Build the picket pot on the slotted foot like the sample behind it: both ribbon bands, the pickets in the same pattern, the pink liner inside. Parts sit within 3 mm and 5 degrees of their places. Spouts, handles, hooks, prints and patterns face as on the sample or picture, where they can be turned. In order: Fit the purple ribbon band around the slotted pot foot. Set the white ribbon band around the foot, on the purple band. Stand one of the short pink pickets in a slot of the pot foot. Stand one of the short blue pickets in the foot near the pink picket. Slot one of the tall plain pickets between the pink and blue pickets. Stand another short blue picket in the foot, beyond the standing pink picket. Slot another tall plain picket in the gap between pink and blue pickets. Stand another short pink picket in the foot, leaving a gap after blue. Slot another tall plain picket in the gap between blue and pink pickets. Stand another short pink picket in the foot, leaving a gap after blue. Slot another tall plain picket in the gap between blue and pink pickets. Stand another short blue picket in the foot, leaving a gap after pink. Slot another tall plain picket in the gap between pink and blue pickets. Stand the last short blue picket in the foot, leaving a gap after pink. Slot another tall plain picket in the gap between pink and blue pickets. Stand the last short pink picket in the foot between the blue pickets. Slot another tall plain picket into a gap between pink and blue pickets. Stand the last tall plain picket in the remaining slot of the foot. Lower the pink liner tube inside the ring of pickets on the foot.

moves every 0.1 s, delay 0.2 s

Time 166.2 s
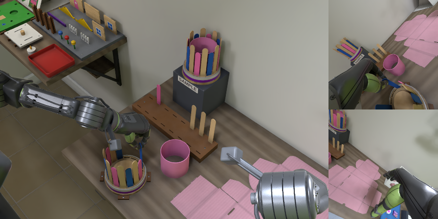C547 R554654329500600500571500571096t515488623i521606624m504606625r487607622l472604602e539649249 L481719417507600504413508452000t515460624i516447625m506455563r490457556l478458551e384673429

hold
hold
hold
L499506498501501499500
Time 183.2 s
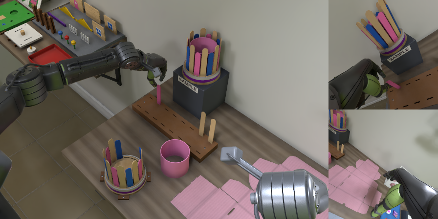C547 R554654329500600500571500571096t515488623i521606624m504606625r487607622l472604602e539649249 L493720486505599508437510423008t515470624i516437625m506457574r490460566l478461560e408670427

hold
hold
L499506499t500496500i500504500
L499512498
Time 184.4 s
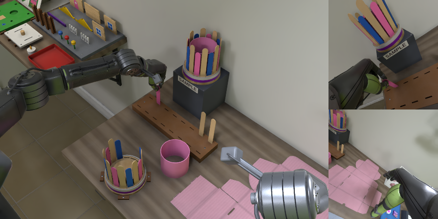C547 R554654329500600500571500571096t515488623i521606624m504606625r487607622l472604602e539649249 L493726486505599509437510423000t515462624i517447626m506457574r490460566l478461560e409672426

Lt501495498i502508497m500500498r500500498l501500499
Lt501491497i502511496m500500497r500500497l501500497
Lt501490496m500500497
L499500500t501490497m500500497r500500497l501500497
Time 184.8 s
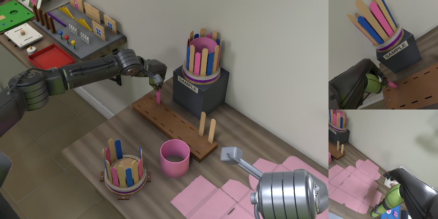C547 R554654329500600500571500571096t515488623i521606624m504606625r487607622l472604602e539649249 L493726486505599509437510423000t515462624i517449625m506456572r490460565l479461558e409673426

L499498500m500500497r500500497l501500498
L499491499m500500497l500500498
L499482498m500500497r500500497l500500498
L496475491500498500500
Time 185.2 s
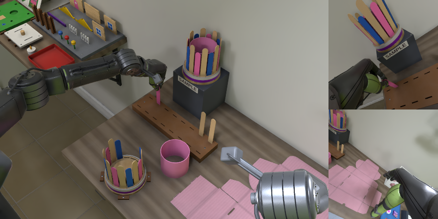C547 R554654329500600500571500571096t515488623i521606624m504606625r487607622l472604602e539649249 L493724486505599509437510423000t515461624i517449625m506456569r490460561l479461555e408672426

L493474482500496500500m500500497r500499497l500499498
L488483465500493500500e475494507
L483494449499489500500m500500497r500499498l500499498e474498506
L480501440499487500500
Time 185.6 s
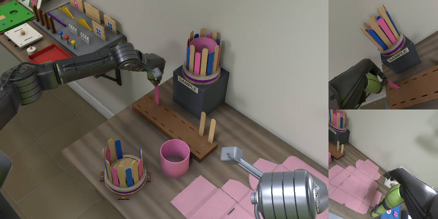C547 R554654329500600500571500571096t515488623i521606624m504606625r487607622l472604602e539649249 L491715478505599509441511420000t515461624i517449625m506456565r490459558l479460553e401669429

L479503437499487500500
L479505436499487501500m500499499r500499499l500499499
L479507436499487501500e500508498
L481507443499488501500e505506498
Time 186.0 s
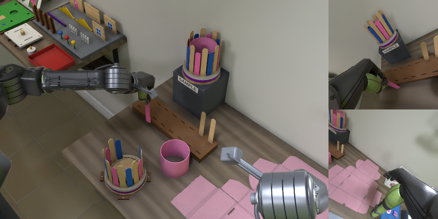C547 R554654329500600500571500571096t515488623i521606624m504606625r487607622l472604602e539649249 L483715452504599510458511410000t515461624i517449625m506456563r490459557l478459552e393671429

L484506453499490501500r499499499
L489504466499493501500
L493503478499496501500
L496503489
